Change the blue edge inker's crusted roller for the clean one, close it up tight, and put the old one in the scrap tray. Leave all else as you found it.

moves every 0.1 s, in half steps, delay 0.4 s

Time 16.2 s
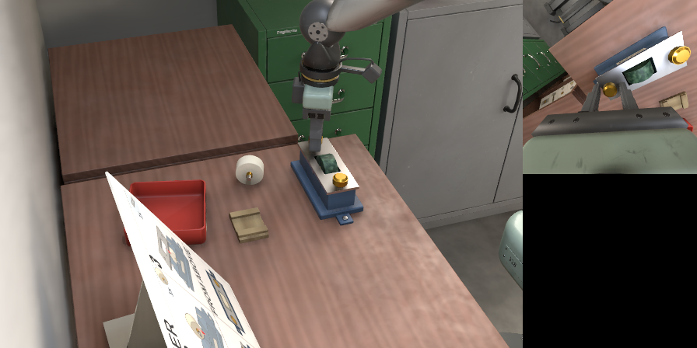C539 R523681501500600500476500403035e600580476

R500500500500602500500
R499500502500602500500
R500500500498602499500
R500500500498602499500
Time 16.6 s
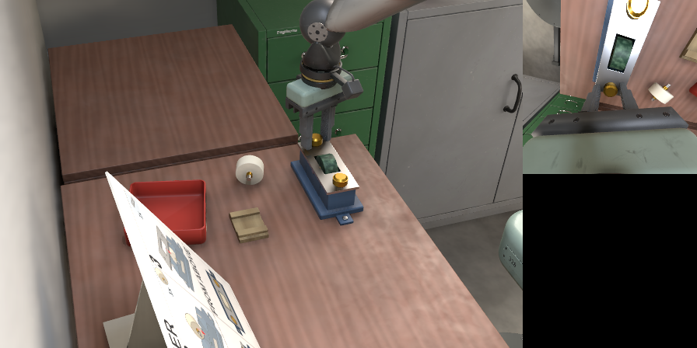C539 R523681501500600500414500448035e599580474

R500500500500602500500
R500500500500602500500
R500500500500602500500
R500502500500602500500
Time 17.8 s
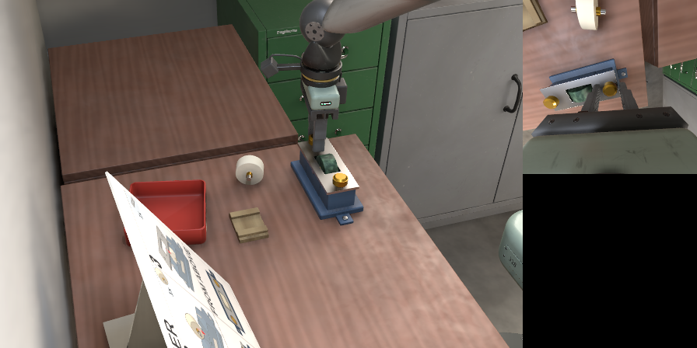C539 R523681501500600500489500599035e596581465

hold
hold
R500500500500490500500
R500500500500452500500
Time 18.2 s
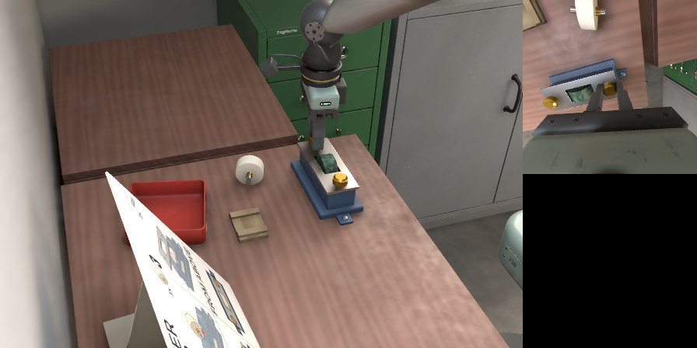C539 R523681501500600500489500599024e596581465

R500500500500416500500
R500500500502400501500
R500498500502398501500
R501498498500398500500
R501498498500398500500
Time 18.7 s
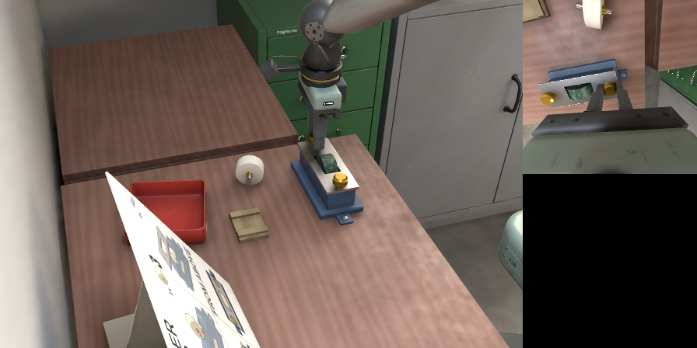C539 R523681501500600500473500596023e596580466

R501498498500398500500
R501498498500398500500
R503498499500398500500e511498518
R503498499500398500500
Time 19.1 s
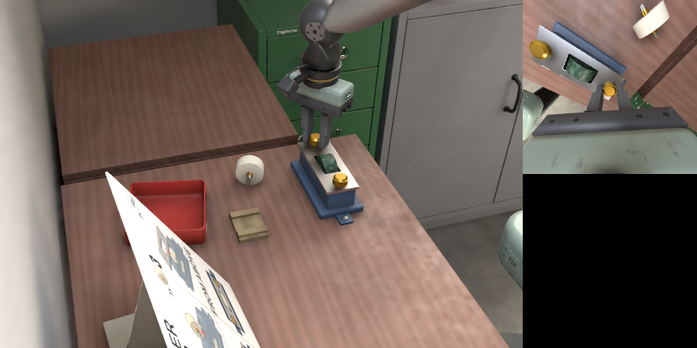C539 R523681501500600500414500550023e597580469

R503498499500398500500
R503498499500396500500
R503498499500398500500
R504498499500398500500
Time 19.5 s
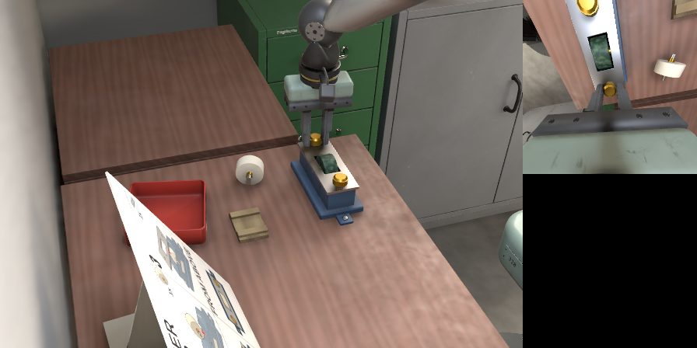C539 R523681501500600500401500484023e598580473

R504498499500398500500
R504498499500398500500
R504498499500398500500
R504498499500398500500
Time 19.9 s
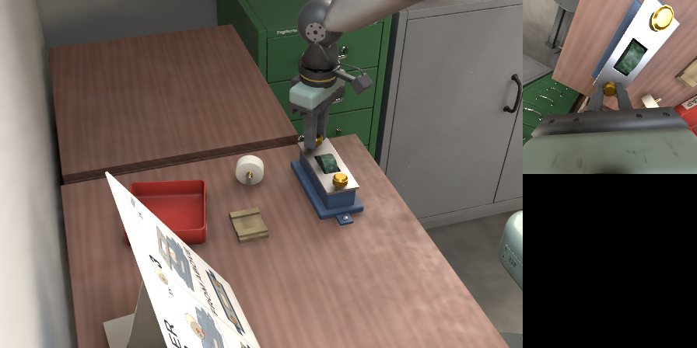C539 R523681501500600500450500414023e599580475

R504498501500398500500
R504498501500398500500
R504498501500398500500
R504498501500398500500
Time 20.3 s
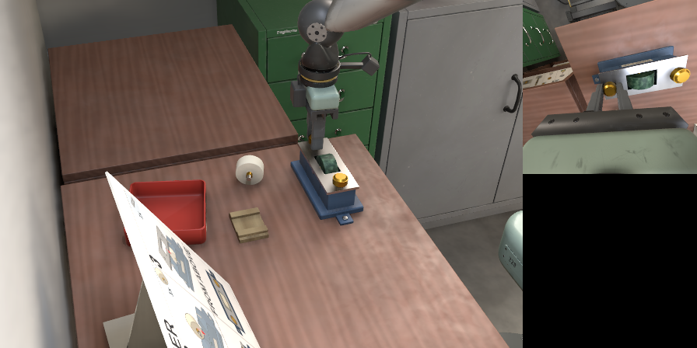C539 R523681501500600500525500403023e600580478

R504498501500398500500
R503498503500398500500
R503498503500398500500e508502521
R501498503500398500500
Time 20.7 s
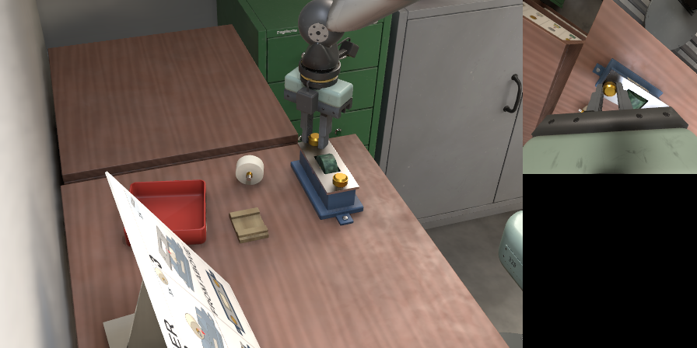C539 R523681500500600500586500450023e601580480

R501498503500398500500
R501498503500408500500
R501498503500446500500
hold
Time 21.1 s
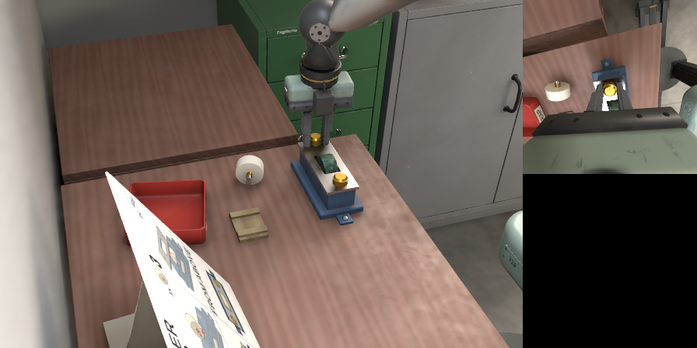C539 R523681500500600500597500526023e602580484

R499498502500498500500
hold
R499498502500500500512
hold
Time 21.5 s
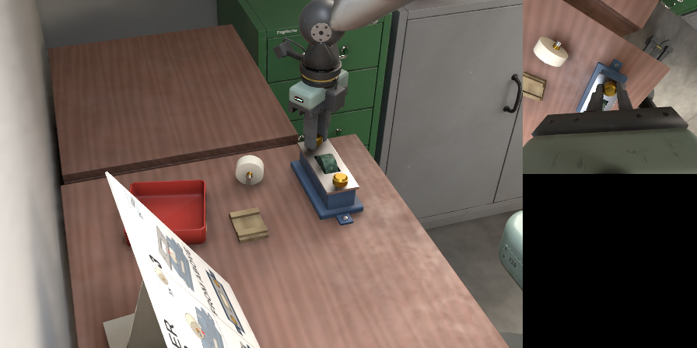C539 R523681500500600500563500577023e603581487

hold
R500500500500502500500
R501500498500512500500
R501500498500548500500
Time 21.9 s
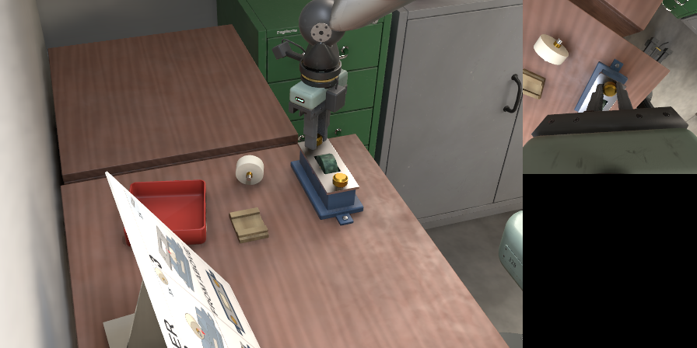C539 R523681501500600500562500578023e603581487

R500500500500584500500
R500500500500600500500
R500500500500602500500
R500500500500602500500
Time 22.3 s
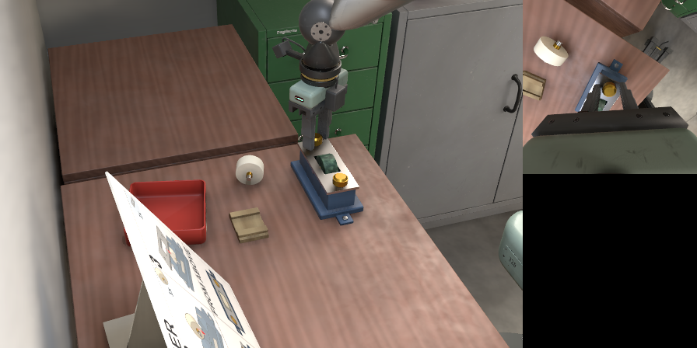C539 R523681501500600500565500576035e603581487

R500500500500602500500
R500500500500602500500
R500500500500602500500
R500500500500602500500
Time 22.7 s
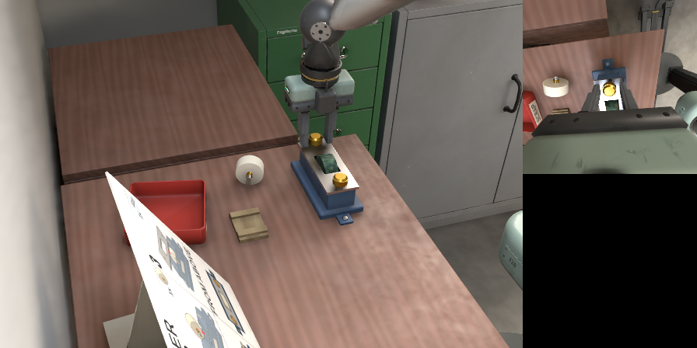C539 R523681501500600500599500515035e602580483

R500500500500602500500
R500500500498602499500
R500500500498602499500
R500500500500602500500
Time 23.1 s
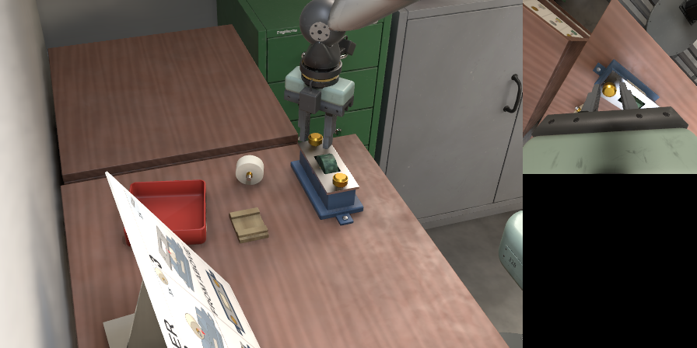C539 R523681501499600500581500441035e601580480

R500500500500602500500
R500500500500602500500
R500502500500602500500
R500500500500602500500
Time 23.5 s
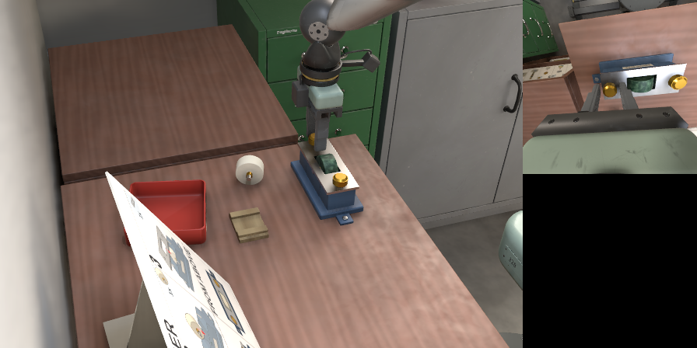C539 R523681501500600500525500403035e600580477

R500500500498602499500
R500500500498602499500e497500495
R500500500500602500500
R500500500500602500500
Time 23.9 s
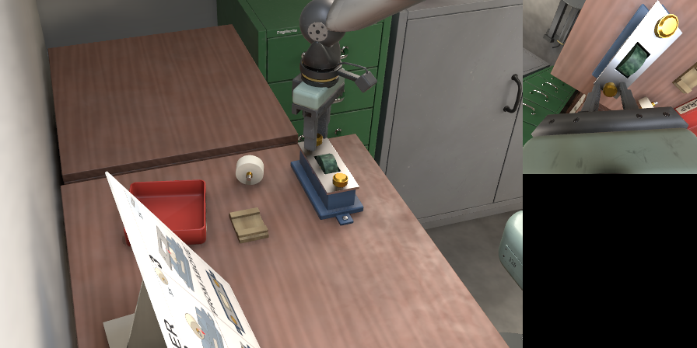C539 R523681501499600500441500419035e599580474

R500500500500602500500
R500500500500602500500
R500500500500602500500
R500500500500602500500
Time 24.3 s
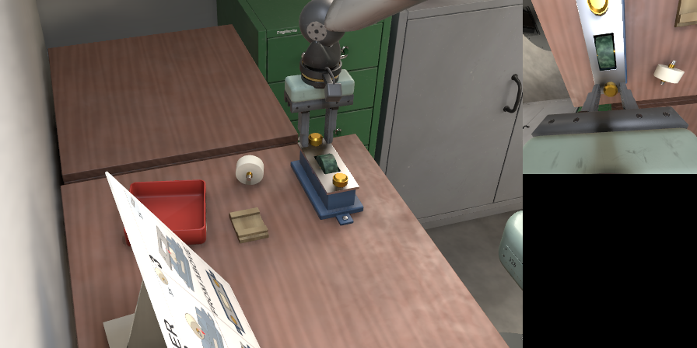C539 R523681501500600500401500485035e598580472

R500500500500602500500
R500500500500602500500
R500500500500592500500
R500500500500554500500
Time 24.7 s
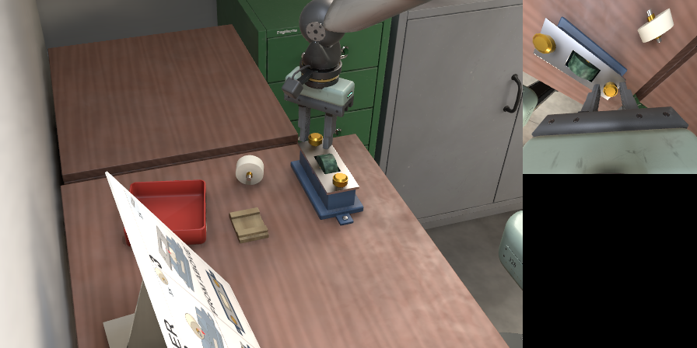C539 R523681501500600500419500559035e597580469

hold
R500500500
R500500500500500500465
hold
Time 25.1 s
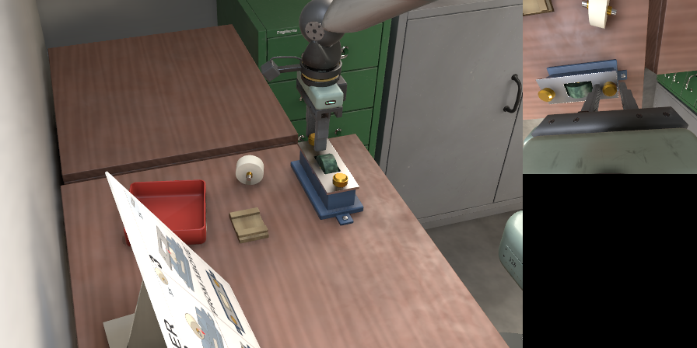C539 R523681501500600500482500598035e596581466

R500500500
hold
hold
R500500500500472500500
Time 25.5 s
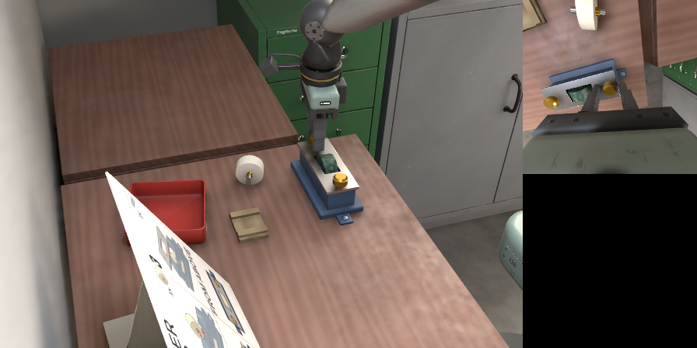C539 R523681501500600500490500599033e596581465

R500500500500430500500
R500500500500404500500
R500500500500398500500
R501500498500398500500
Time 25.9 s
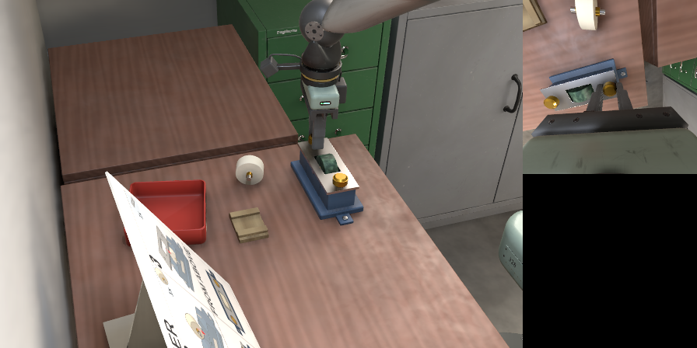C539 R523681501500600500487500599023e596581465

R501500498500398500500
R501500498500398500500
R501500498500398500500
R503500499500398500500
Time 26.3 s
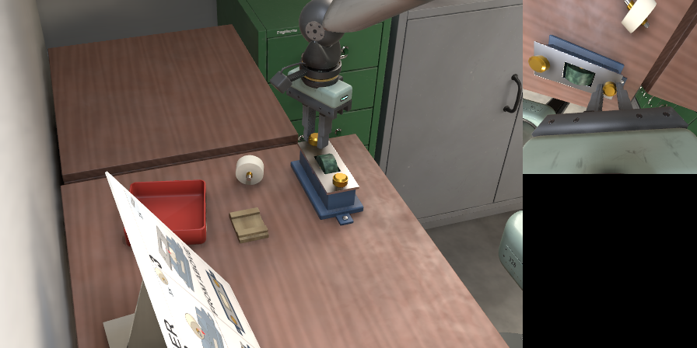C539 R523681501500600500425500566023e597580468

R503500499500398500500
R503500499500398500500e509498519
R503500499500398500500
R503500499500398500500
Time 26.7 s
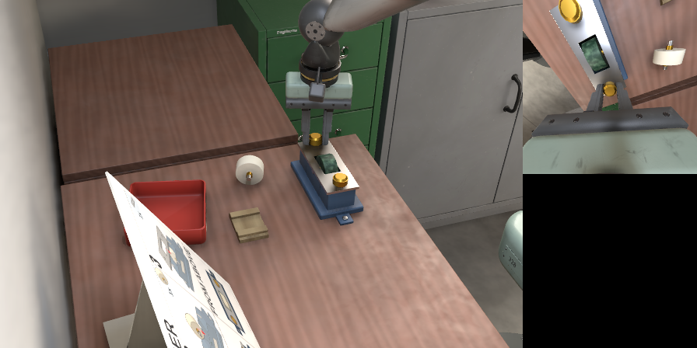C539 R523681501500600500400500494023e598580471

R504500499500398500500
R504500499500398500500
R504500499500398500500
R504500499500398500500
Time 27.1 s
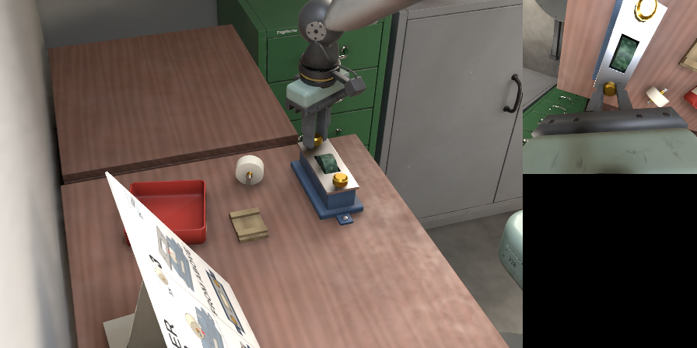C539 R523681501500600500434500425023e599580475

R504500499500398500500
R504500499500398500500
R504500501500398500500
R504500501500398500500
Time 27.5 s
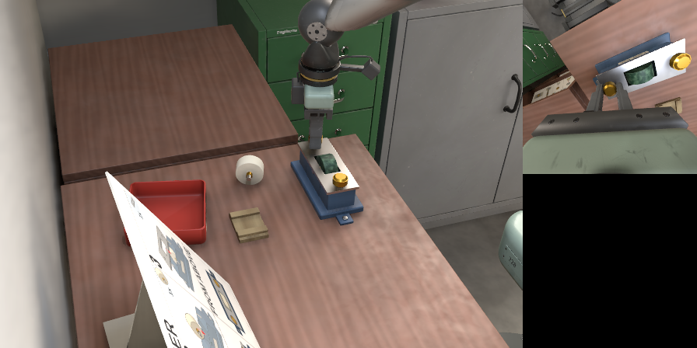C539 R523681501500600500496500400023e600580477

R504500501500398500500
R504500501500398500500
R504500501500398500500
R503500503502398501500
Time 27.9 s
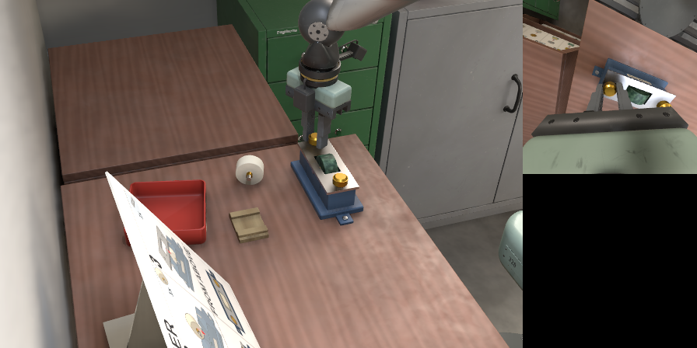C539 R523681500500600500568500427023e601580480

R503500503502398501500
R501500503500398500500
R501500503500398500500e508502521
R501500503500426500500
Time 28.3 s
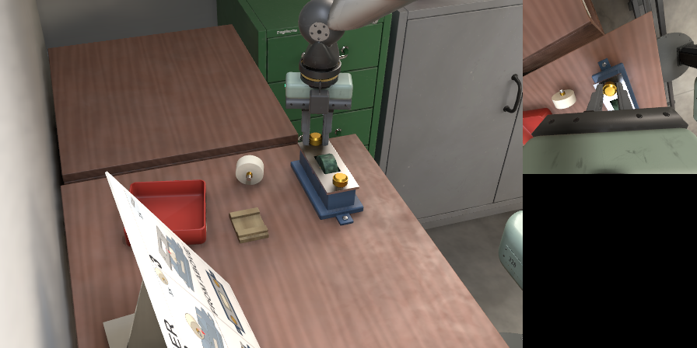C539 R523680500500600500600500506023e602580482

R501500503500468500500
hold
hold
R499500502500502500512
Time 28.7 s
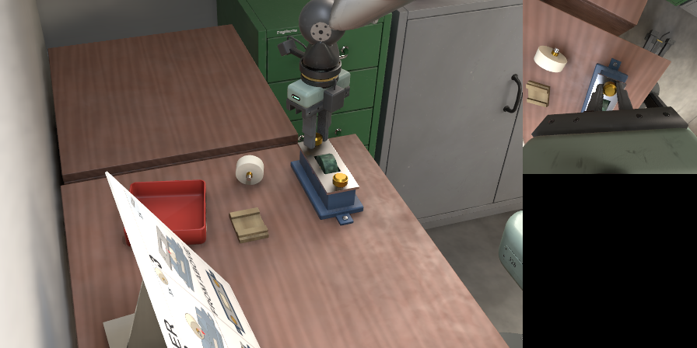C539 R523680500500600500568500573023e603581486

hold
hold
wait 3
R501500498500510500500
R501500498500548500500
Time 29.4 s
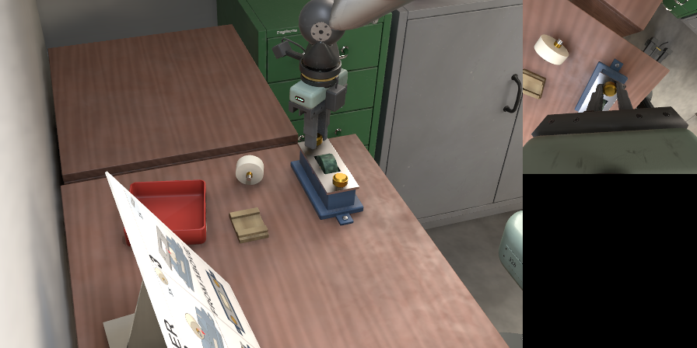C539 R523680501500600500562500578023e603581487

R500500500500586500500
R500500500500600500500
R500500500500602500500
R500500500500602500500
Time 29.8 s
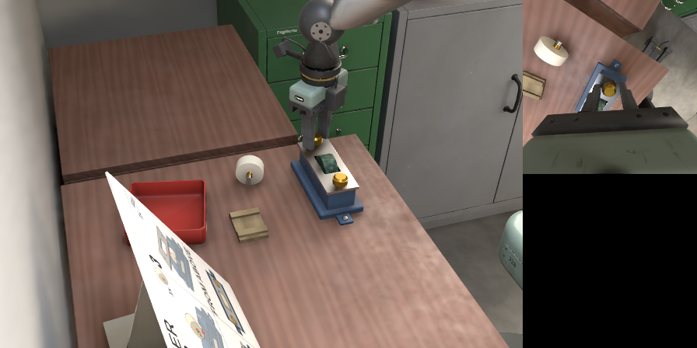C539 R523680501500600500565500576035e603581487

R500500500500602500500
R500500500500602500500
R500500500500602500500
R500500500500602500500
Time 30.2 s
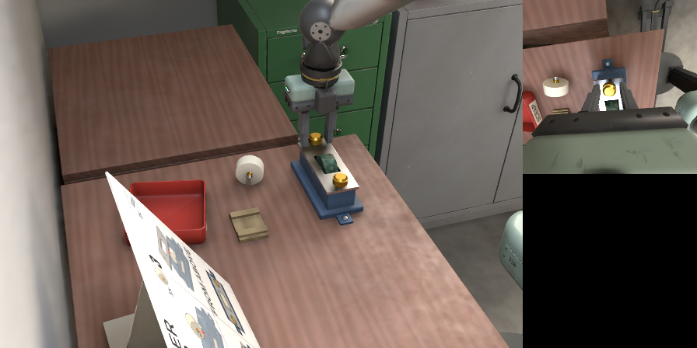C539 R523680501500600500599500515035e602580483

R500500500500602500500
R500500500500602500500
R500500500498602499500
R500500500498602499500
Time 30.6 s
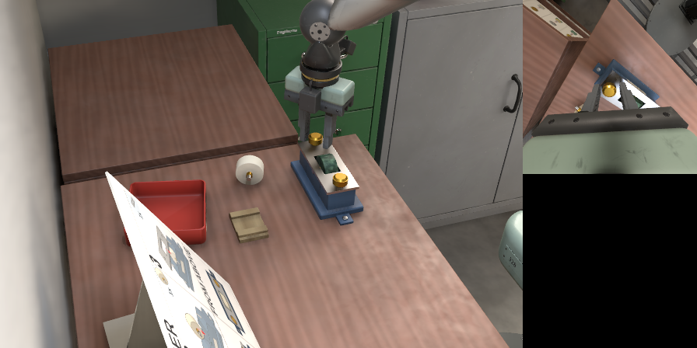C539 R523680501499600500581500441035e601580480

R500500500500602500500
R500500500500602500500
R500500500500600500500
R500500500500602500500
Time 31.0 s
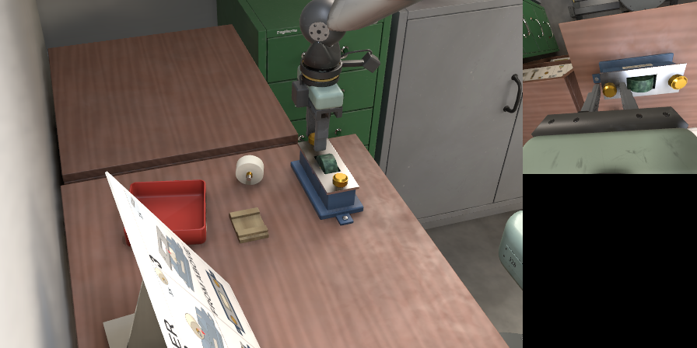C539 R523680501499600500525500403035e600580477

R500500500500602500500e497500495
R500500500498602499500
R500500500498602499500
R501500498500602500500
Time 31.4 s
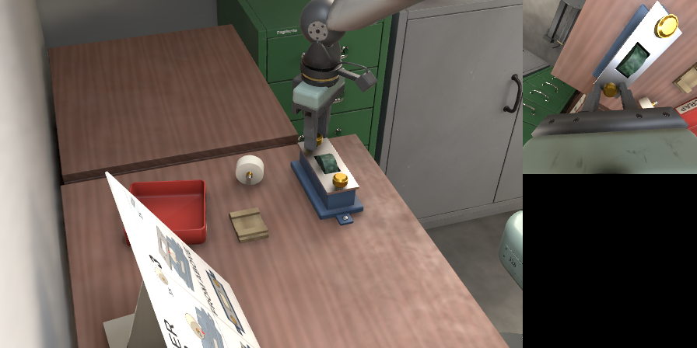C539 R523680501499600500449500414035e599580474

R500500500500602500500
R500500500500602500500
R500500500500592500500
R500500500500554500500
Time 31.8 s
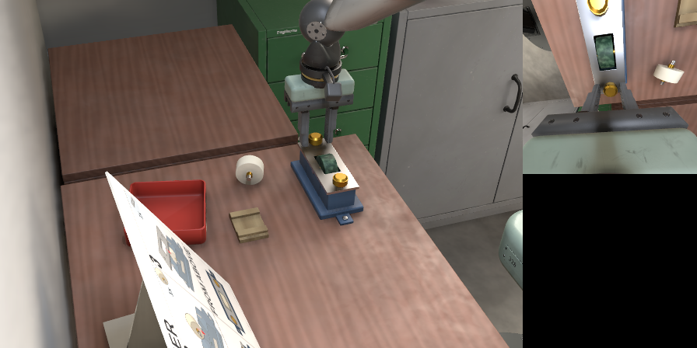C539 R523680501500600500401500485035e598580472

hold
R500500500500502500500
R500500500500500500465
hold
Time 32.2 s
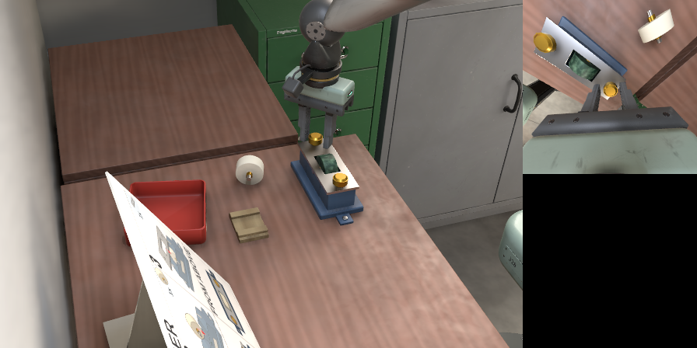C539 R523680501500600500418500557035e597580469

hold
hold
hold
R503500499500472500500
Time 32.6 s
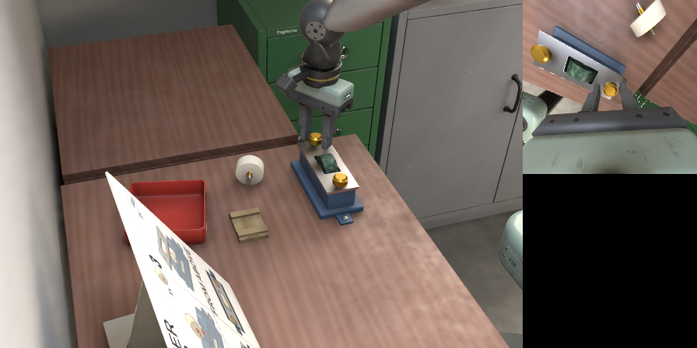C539 R523680501500600500422500563035e597580469

R503500499500430500500
R503500499500406500500
R503498499500398500500
R503498499500396500500
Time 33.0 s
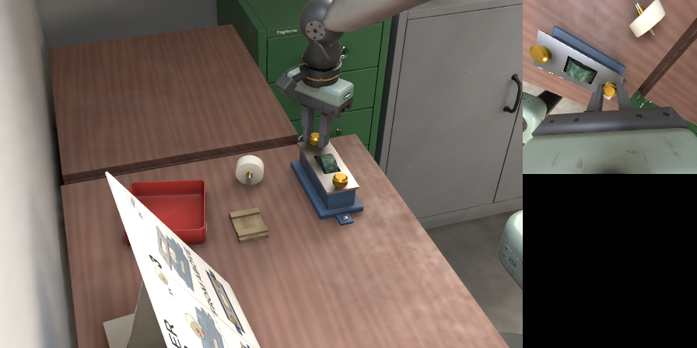C539 R523680501500600500420500561023e597580469

R503498499500398500500
R503498499500398500500
R503498499500396500500
R503496499500396500500
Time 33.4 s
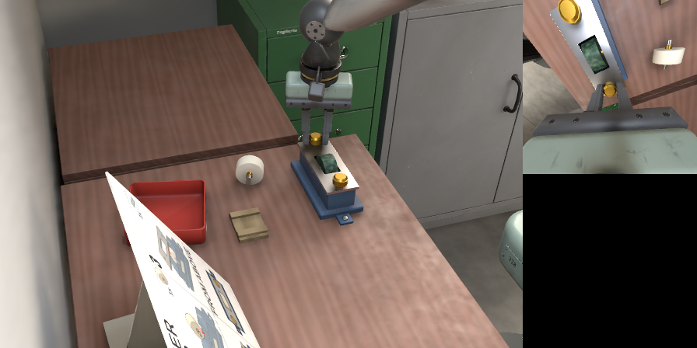C539 R523680501500600500400500505023e598580471

R503496499500398500500
R504496499500398500500
R504496499500396500500
R504496499500396500500
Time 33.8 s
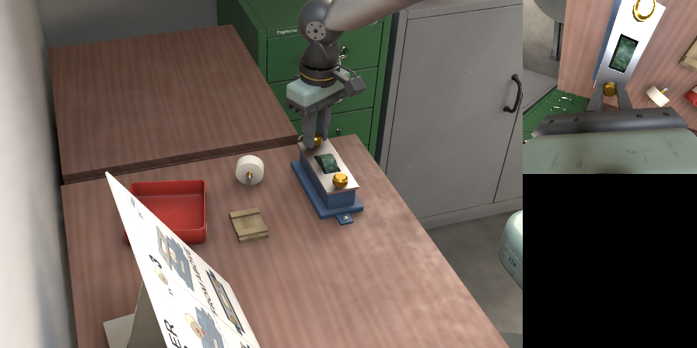C539 R523680501500600500432500426023e599580474

R504496499500398500500
R504494501500398500500
R504494501500398500500e511500518
R504494501500398500500
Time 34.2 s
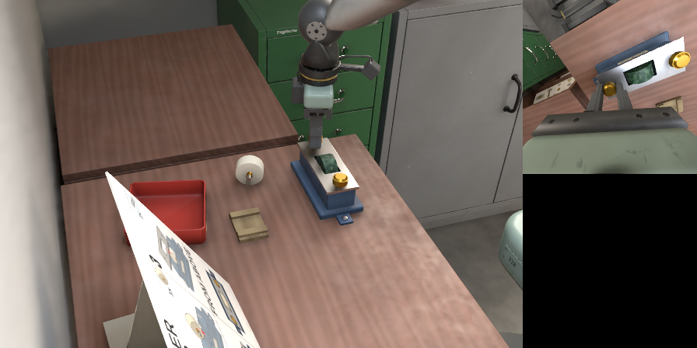C539 R523680501500600500504500400023e600580476

R504494501500398500500
R504494501500396500500
R504494501500396500500
R504492501500398500500
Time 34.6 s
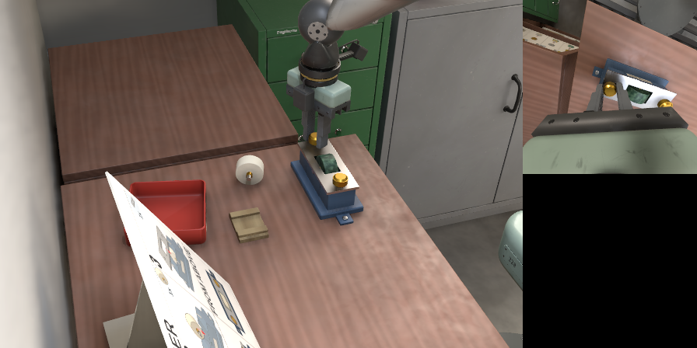C539 R523680501500600500573500431023e601580480

R502492501500398500500
R502498501500398500500
R502498501500398500500
R500498500500426500500
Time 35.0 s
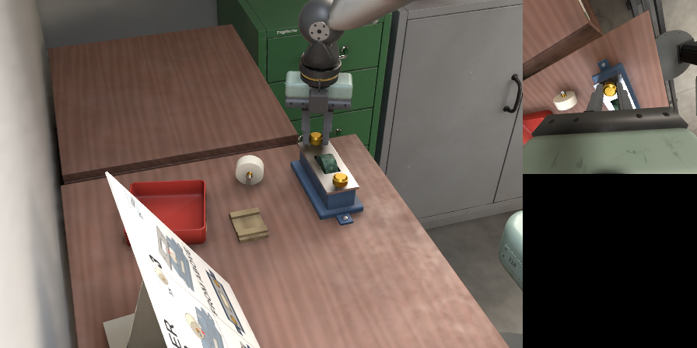C539 R523680501500600500600500502023e602580482

R500500500500468500500
hold
hold
R500498500500500500500
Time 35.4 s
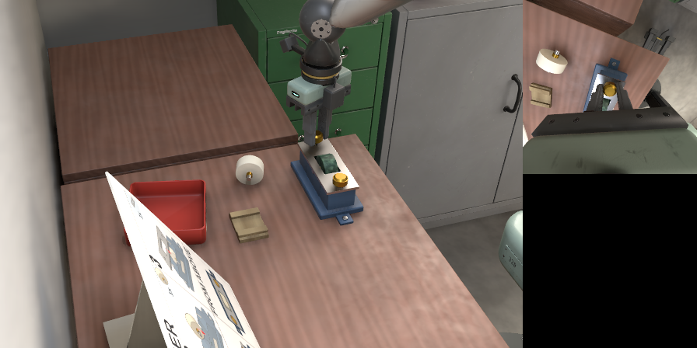C539 R523679501500600500571500570023e603580485

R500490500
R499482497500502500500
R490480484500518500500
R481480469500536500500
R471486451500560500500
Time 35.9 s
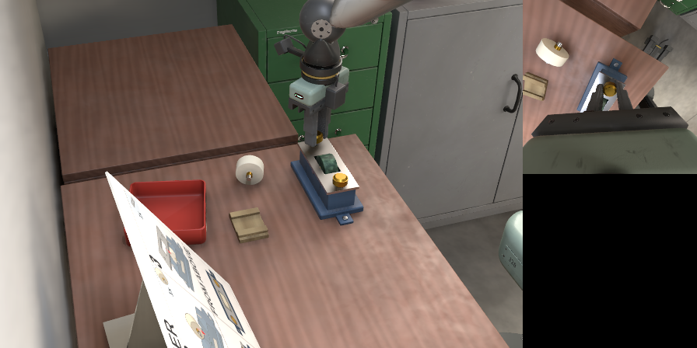C539 R523679501500600500566500575023e603580486

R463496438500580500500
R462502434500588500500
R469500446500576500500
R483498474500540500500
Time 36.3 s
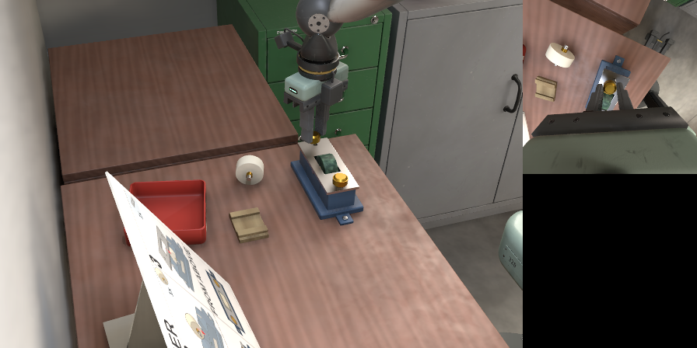C539 R521675497500600500576500565024e603580484

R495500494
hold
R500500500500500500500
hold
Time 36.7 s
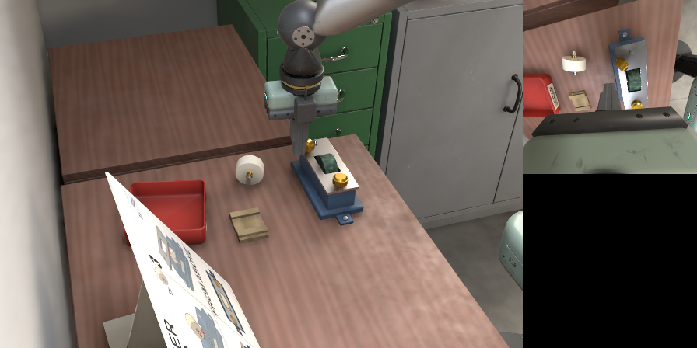C539 R514675485500600500599500517000e597581479

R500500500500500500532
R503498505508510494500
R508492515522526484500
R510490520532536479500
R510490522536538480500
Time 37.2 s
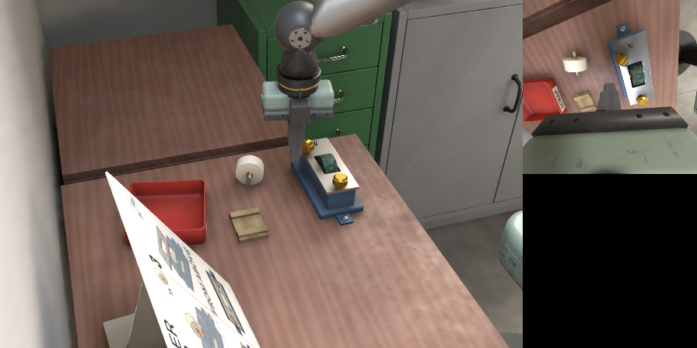C539 R513674483500600500600500506000e597581479

R510492520539538483500
R509494519541536484500
R509496518543534484500
R510498520544534487500
